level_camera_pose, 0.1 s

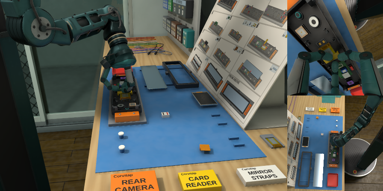R -82 332 777, -3 100 0, -58 -2 82, 15, tips 0 -16 136, 14 8 136, -14 8 136. Base. Camera 370, -1 41 91, 100 2 0
R479583444497600500442498582015t500500500i500500500m500500500 B500500500

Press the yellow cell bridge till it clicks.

R482583444499600500442500582008t500504500i496498500m504498500
